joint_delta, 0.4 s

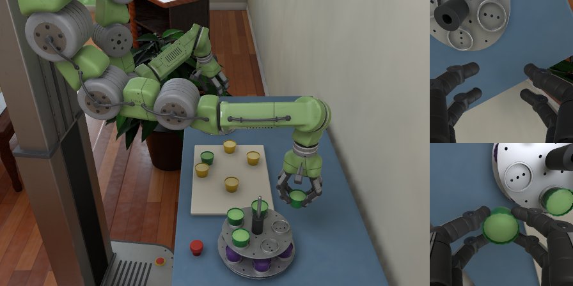R joints 0 27 44 24 141 117 -30, 636 -194 152, -1 1 -100, -99 16 1, 24, tips 19 -20 146, 18 20 146, -18 20 145, -18 -21 146. L joints 42 -13 9 119 137 118 60, 344 452 111, 21 27 -94, -79 61 0, 54, tips 19 35 147, 18 -35 147, -18 -34 147, -18 34 147. Torso joints 817. Base. Camera 518 -1054 919, -9 81 -58, 99 12 0

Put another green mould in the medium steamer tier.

R588526503451516465373485t500507498i500488496m500490496r500512496 L502505490508499503497499t500500500i500500500m500500500r500500500
